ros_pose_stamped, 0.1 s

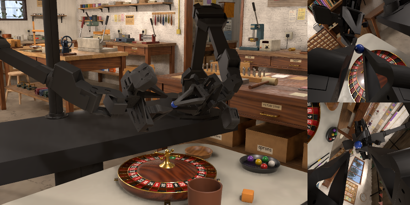R 432 69 1000, -2 99 -16, -71 10 70, 38. L 429 104 986, 0 -98 -18, -71 13 -69, 16. Camera 1155 -452 1198, -81 54 -22, 56 83 0
right_pose: {position: {x: 0.4325, y: 0.0685, z: 0.9996}, orientation: {x: -0.297, y: 0.701, z: 0.601, w: 0.241}}
right_gripper: {position: 0.0380}
left_pose: {position: {x: 0.4291, y: 0.1044, z: 0.9861}, orientation: {x: 0.294, y: -0.709, z: 0.592, w: 0.247}}
left_gripper: {position: 0.0162}

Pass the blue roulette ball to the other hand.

right_pose: {position: {x: 0.4330, y: 0.0774, z: 0.9968}, orientation: {x: -0.296, y: 0.702, z: 0.601, w: 0.242}}
left_pose: {position: {x: 0.4291, y: 0.1046, z: 0.9860}, orientation: {x: 0.293, y: -0.710, z: 0.591, w: 0.246}}
left_gripper: {position: 0.0061}
